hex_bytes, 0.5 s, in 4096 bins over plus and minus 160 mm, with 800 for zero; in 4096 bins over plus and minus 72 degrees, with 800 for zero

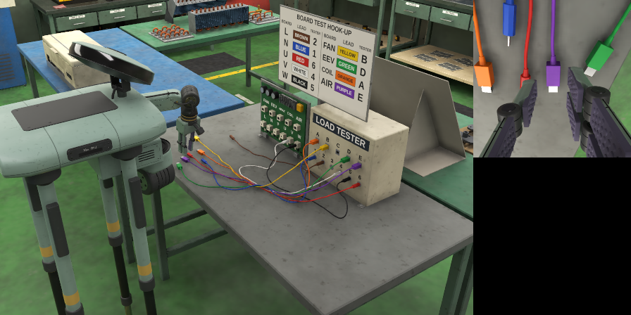R -222 985 1849, -13 98 14, -72 1 -70, 30. Base. Camera 1900, -1 49 87, 100 2 0

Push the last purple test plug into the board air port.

8538069D8800800800C90800800800
